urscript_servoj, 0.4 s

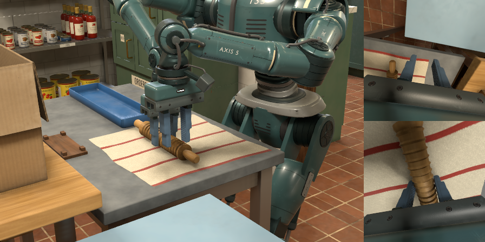R joints 107 4 -122 90 -74 60 0, 439 18 24, 5 -1 -100, 98 -20 5, 41. L joints 81 28 -64 66 73 -106 111, 583 220 126, 0 1 -100, 98 -20 -1, 35. Torso joints 361. Base. Camera 1234 925 517, -65 -68 -35, -72 69 -2
servoj([1.8626, 0.0661, -2.1311, 1.5793, -1.2948, 1.0515, -0.0011]) # right
rq_move(160) # right
servoj([1.4098, 0.4950, -1.1239, 1.1443, 1.2732, -1.8494, 1.9420]) # left
rq_move(175) # left
set_torso([0.361])
set_base([0.000, 0.000, 0.0000])

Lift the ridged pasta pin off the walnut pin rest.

servoj([1.8563, 0.0654, -2.1354, 1.5807, -1.3029, 1.0419, 0.0034]) # right
rq_move(130) # right
